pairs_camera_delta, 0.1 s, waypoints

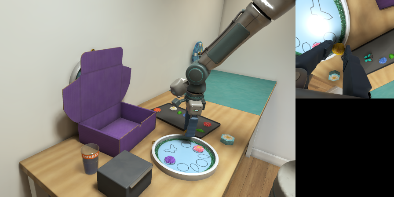R 166 121 839, -5 87 49, 2 -49 87, 34. Base. Camera 1292, 5 -93 -37

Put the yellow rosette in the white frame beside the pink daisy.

position x=-12 y=+18 z=-25 rotation rx=-1.0 ry=+4.8 rz=+1.9 grip=-2 | base forward=+0 left=-1 turn_left=+0.0
